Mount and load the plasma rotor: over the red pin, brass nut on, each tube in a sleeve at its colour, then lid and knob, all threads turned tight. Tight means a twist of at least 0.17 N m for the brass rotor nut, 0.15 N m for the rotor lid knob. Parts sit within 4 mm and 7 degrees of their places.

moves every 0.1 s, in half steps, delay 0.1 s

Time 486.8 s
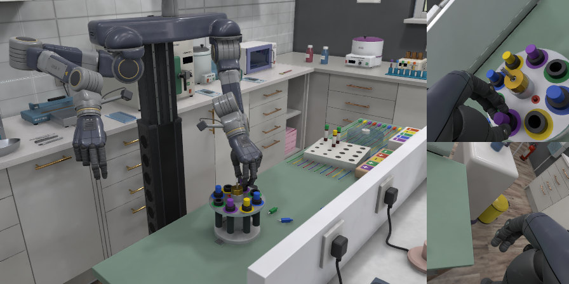C522 R426606474500600500523500403045t515517624i524577625m507577626r490540566l479539560e357542547 L520633505500600500448500585012t515467625i524439626m506440625r489457556l478459551e521622594

Lt500504500i500496500m500496500
Lt500508500i500492500m500492500r500501502l500500502
Li500494500m500494500r500501504l500501504
Ll500501503
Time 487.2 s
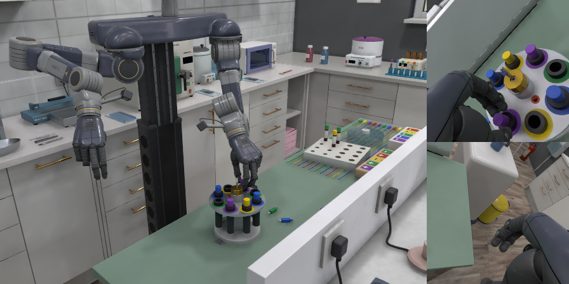C522 R426606474500600500523500403045t515517624i524577625m507577626r490540566l479539560e357542547 L520634505500600500448500585026t515474625i524432626m506432625r490458558l478459553e521622594

Lr500501506l501503504
L502498504l501502503
Lr500501505l501501504
L500498504r500500502l501500502
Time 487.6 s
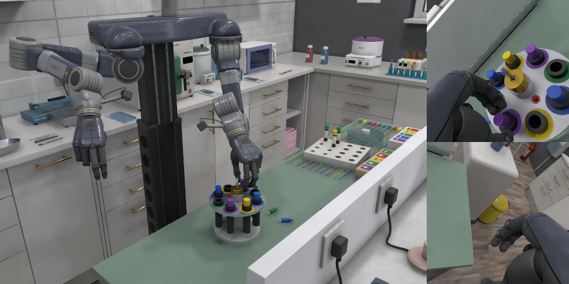C522 R426606474500600500523500403045t515517624i524577625m507577626r490540566l479539560e357542547 L521633505500600500448500585029t515475625i524431626m506432625r490460565l478461558e521622594

Lr500500502
L500498504l500500501
L503496506
L512478513
L525464521
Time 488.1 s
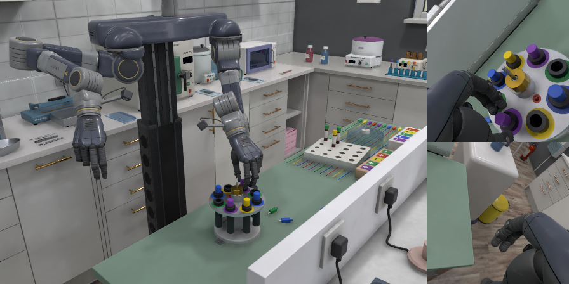C522 R426606474500600500523500403045t515517624i524577625m507577626r490540566l479539560e357542547 L522631506500600500448500585029t515475625i524431626m506432625r490459566l478461560e521622594

L551474538
L574492557502500500500
L582500564
L582500564
